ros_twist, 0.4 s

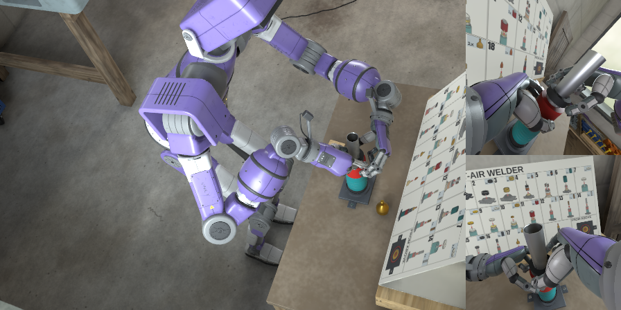R 434 -57 185, 27 56 -78, 90 -44 -1, 39, tips 16 9 124, 15 81 125, 6 45 64, -10 42 57. L 436 -49 137, -59 -73 -34, -78 63 -1, 54, tips 15 -13 124, 24 -82 125, 7 -82 125, -10 -42 56. Base. Camera 709 -817 1527, -38 42 -82, 91 35 -23

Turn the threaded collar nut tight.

right_twist: {linear: {x: 0.004, y: 0.004, z: -0.001}, angular: {x: -0.01, y: 0.01, z: 1.75}}
right_gripper: {position: 0.040}
right_thumb: {thumb_x: -0.001, thumb_y: 0.005, thumb_z: 0.000}
right_index: {index_x: 0.000, index_y: 0.000, index_z: 0.000}
right_middle: {middle_x: 0.000, middle_y: -0.002, middle_z: 0.013}
right_ring: {ring_x: 0.000, ring_y: -0.003, ring_z: 0.012}
left_twist: {linear: {x: 0.000, y: 0.000, z: 0.000}, angular: {x: 0.00, y: 0.00, z: 0.00}}
left_gripper: {position: 0.039}
left_thumb: {thumb_x: 0.000, thumb_y: 0.000, thumb_z: 0.000}
left_index: {index_x: 0.000, index_y: 0.000, index_z: 0.000}
left_middle: {middle_x: 0.000, middle_y: 0.000, middle_z: 0.000}
left_ring: {ring_x: 0.000, ring_y: 0.000, ring_z: 0.000}
cmd_vel: {linear: {x: 0.000, y: 0.000}, angular: {z: 0.000}}
